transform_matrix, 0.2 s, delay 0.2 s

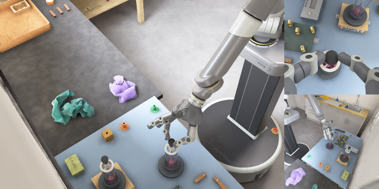R 699 95 1074, 64 2 -76, 8 -100 4, 22, tips 0 -24 175, 30 98 175, 0 22 178, -30 94 177. Base. Camera 1151 559 2192, -35 -51 -79, -77 63 -6
matrix: 0.760 0.077 0.645 0.699 0.082 -0.996 0.022 0.095 0.644 0.037 -0.764 1.074; gripper: 0.022; thumb: 0.000 -0.024 0.175; index: 0.030 0.098 0.175; middle: 0.000 0.022 0.178; ring: -0.030 0.094 0.177
base: 0.000 0.000 0.000

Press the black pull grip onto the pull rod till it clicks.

matrix: 0.761 0.077 0.644 0.699 0.082 -0.996 0.022 0.095 0.643 0.036 -0.765 1.073; gripper: 0.068; thumb: 0.000 -0.048 0.176; index: 0.030 0.115 0.165; middle: 0.000 0.045 0.178; ring: -0.030 0.113 0.167
